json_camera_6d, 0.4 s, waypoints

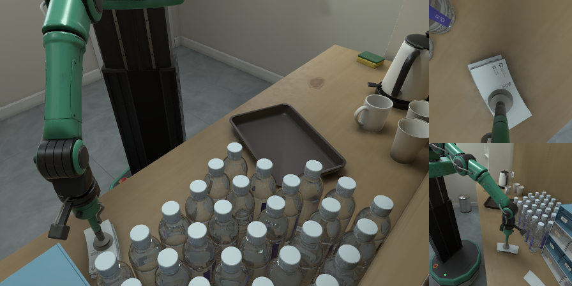R -253 229 711, 2 75 67, -100 2 0, 0. Camera 652, -2 -75 -66
{"arm": {"position": [-0.253, 0.229, 0.711], "rotation": [0.016, 0.666, -0.745, -1.000, 0.023, -0.001], "gripper": 0.000}}

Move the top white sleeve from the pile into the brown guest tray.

{"arm": {"position": [-0.252, 0.217, 0.703], "rotation": [0.016, 0.667, -0.744, -1.000, 0.023, -0.002], "gripper": 0.000}}
